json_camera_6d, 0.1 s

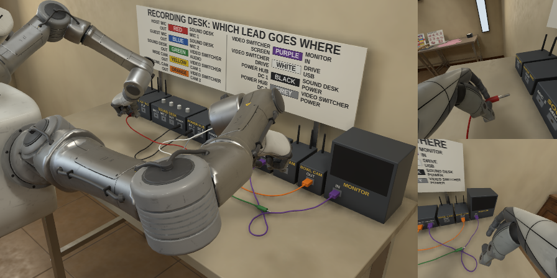R 139 63 1016, -6 61 79, 99 -5 11, 10, tips 17 32 122, 18 69 124, 7 47 80, -11 43 71. L -302 -90 1633, 16 66 73, 90 20 -39, 0, tips 18 -40 122, 20 -61 123, 7 -49 68, -11 -47 60. Base. Camera 1609, 0 -89 -45
{"right": {"position": [0.139, 0.063, 1.016], "rotation": [-0.110, -0.787, 0.607, 0.992, -0.052, 0.114], "gripper": 0.010, "thumb": [0.017, 0.032, 0.122], "index": [0.018, 0.069, 0.124], "middle": [0.007, 0.047, 0.080], "ring": [-0.011, 0.043, 0.071]}, "left": {"position": [-0.302, -0.090, 1.633], "rotation": [0.403, -0.721, 0.564, 0.900, 0.202, -0.385], "gripper": 0.000, "thumb": [0.018, -0.040, 0.122], "index": [0.020, -0.061, 0.123], "middle": [0.007, -0.049, 0.068], "ring": [-0.011, -0.047, 0.060]}, "base": [0.000, 0.000, 0.000]}

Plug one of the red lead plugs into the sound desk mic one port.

{"right": {"position": [0.139, 0.063, 1.016], "rotation": [-0.110, -0.786, 0.608, 0.992, -0.052, 0.113], "gripper": 0.010, "thumb": [0.017, 0.032, 0.122], "index": [0.018, 0.069, 0.124], "middle": [0.007, 0.047, 0.080], "ring": [-0.011, 0.043, 0.072]}, "left": {"position": [-0.293, -0.084, 1.672], "rotation": [0.531, -0.692, 0.489, 0.816, 0.263, -0.514], "gripper": 0.000, "thumb": [0.021, -0.060, 0.113], "index": [0.022, -0.044, 0.112], "middle": [0.007, -0.049, 0.068], "ring": [-0.011, -0.046, 0.060]}, "base": [0.000, 0.000, 0.000]}
